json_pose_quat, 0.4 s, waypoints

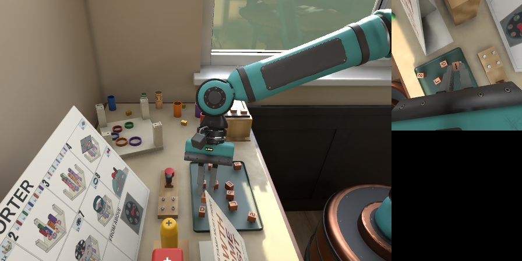R 803 118 77, 10 44 -89, 97 -23 -1, 14. Camera 871 588 572, -7 -82 -56, -100 6 3
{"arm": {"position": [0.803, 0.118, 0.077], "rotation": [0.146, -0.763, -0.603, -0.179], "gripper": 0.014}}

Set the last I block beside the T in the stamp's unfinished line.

{"arm": {"position": [0.736, -0.023, 0.114], "rotation": [0.080, -0.898, -0.398, -0.171], "gripper": 0.000}}
